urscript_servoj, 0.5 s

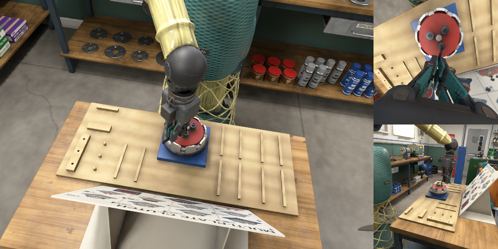R joints 149 1 30 94 -20 -63 68, 720 16 148, -2 -5 -100, 52 85 -5, 4. Torso joints 470. Camera 1171 104 752, -62 -8 -78, -23 97 8
servoj([2.6059, 0.0193, 0.5245, 1.6471, -0.3502, -1.0939, 1.1847])
rq_move(246)
set_torso([0.470])

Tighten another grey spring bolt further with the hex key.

servoj([2.6206, 0.0087, 0.5033, 1.6561, -0.3222, -1.0860, 1.2436])
rq_move(255)
